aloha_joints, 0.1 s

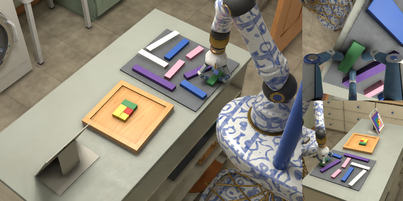R joints -20 28 -44 135 41 30 -60, 364 -110 21, 1 -1 -100, 100 3 1, 48, tips 0 -32 133, 28 16 132, -27 16 133. Torso joints 533. Base. Camera -225 1037 1315, 41 -51 -75, -79 -62 -1
[-0.343, 0.493, -0.773, 2.353, 0.718, 0.523, -1.039, 0.34, 0.000, -0.032, 0.133, 0.028, 0.016, 0.132, -0.027, 0.016, 0.133, 0.533, 0.000, 0.000, 0.000]

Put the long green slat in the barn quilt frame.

[-0.343, 0.492, -0.773, 2.353, 0.718, 0.523, -1.039, 0.25, 0.000, -0.024, 0.133, 0.021, 0.012, 0.132, -0.020, 0.012, 0.133, 0.533, 0.000, 0.000, 0.000]
